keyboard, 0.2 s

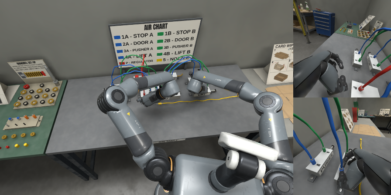R 326 808 735, -14 83 54, 99 10 10, 2, tips 19 33 108, 25 57 108, 6 45 63, -14 43 56. L -36 741 609, -28 74 61, 81 -16 57, 10, tips 18 -28 108, 26 -64 109, 6 -44 75, -13 -41 67. Base. Camera 854, -2 77 64, 100 3 0

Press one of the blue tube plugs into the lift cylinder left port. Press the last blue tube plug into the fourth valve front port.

R> d1 f1 x2 L> x1
